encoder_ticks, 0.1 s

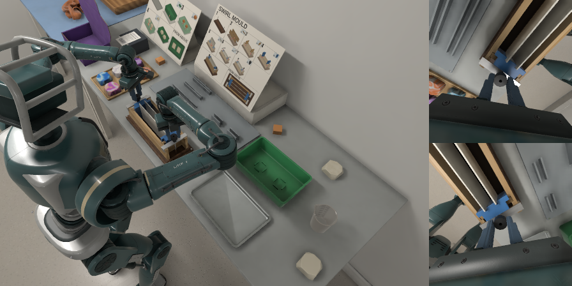R joints 93 26 -95 108 -88 86 21, 400 -53 124, 0 0 -100, 87 -49 0, 27. L joints 91 51 -92 106 -90 88 -21, 450 224 123, 0 0 -100, -97 -24 0, 27. Torso joints 412. Base. Camera -71 -669 1087, 46 39 -80, 66 -75 1
3110,2342,965,3274,1045,3022,2284,27,3081,2628,997,3251,1024,3050,1807,27,412,0,0,2048

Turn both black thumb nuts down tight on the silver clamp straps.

3108,2342,964,3274,1042,3020,2601,0,3079,2628,995,3253,1022,3048,1492,0,415,0,0,2048
